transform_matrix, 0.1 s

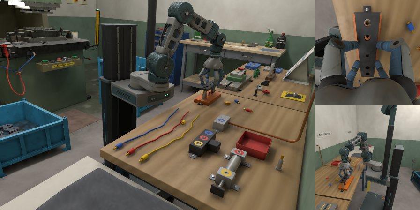R 315 322 100, 0 0 -100, 84 -54 0, 69, tips 0 -44 157, 44 0 157, 0 44 157, -44 0 157. Base. Camera 1023 -812 492, -66 65 -39, 68 73 5
matrix: 0.542 0.841 -0.004 0.315 0.841 -0.542 -0.002 0.322 -0.004 -0.003 -1.000 0.100; gripper: 0.069; thumb: 0.000 -0.044 0.157; index: 0.044 0.000 0.157; middle: 0.000 0.044 0.157; ring: -0.044 0.000 0.157
base: 0.000 0.000 0.000

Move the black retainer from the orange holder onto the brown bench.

matrix: 0.578 0.816 -0.005 0.322 0.816 -0.578 -0.002 0.316 -0.004 -0.003 -1.000 0.129; gripper: 0.054; thumb: 0.000 -0.020 0.148; index: 0.007 0.000 0.141; middle: 0.000 0.007 0.142; ring: -0.007 0.000 0.142
